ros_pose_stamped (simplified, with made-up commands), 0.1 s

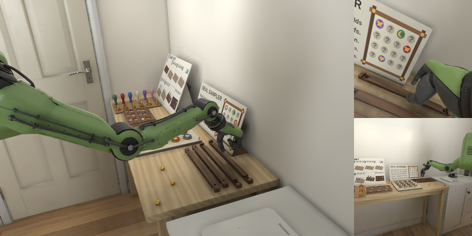R 738 -198 57, 6 16 -99, 94 -34 0, 14, tips 15 26 124, 15 67 125, 6 44 75, -10 40 66. Base. Camera 116 -840 561, 49 78 -39, 83 -56 -7
pose: {position: {x: 0.7385, y: -0.1984, z: 0.0570}, orientation: {x: -0.814, y: -0.574, z: -0.070, w: 0.051}}
gripper: {position: 0.0143}
thumb: {thumb_x: 0.0151, thumb_y: 0.0261, thumb_z: 0.1243}
index: {index_x: 0.0154, index_y: 0.0671, index_z: 0.1250}
middle: {middle_x: 0.0062, middle_y: 0.0436, middle_z: 0.0746}
ring: {ring_x: -0.0098, ring_y: 0.0403, ring_z: 0.0663}
base: {forward: 0.0000, left: 0.0000, turn_left: 0.000}

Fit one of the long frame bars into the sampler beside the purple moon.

pose: {position: {x: 0.7389, y: -0.1982, z: 0.0419}, orientation: {x: -0.814, y: -0.574, z: -0.070, w: 0.051}}
gripper: {position: 0.0144}
thumb: {thumb_x: 0.0150, thumb_y: 0.0259, thumb_z: 0.1240}
index: {index_x: 0.0153, index_y: 0.0674, index_z: 0.1250}
middle: {middle_x: 0.0062, middle_y: 0.0436, middle_z: 0.0747}
ring: {ring_x: -0.0103, ring_y: 0.0403, ring_z: 0.0662}
base: {forward: 0.0003, left: 0.0000, turn_left: 0.000}
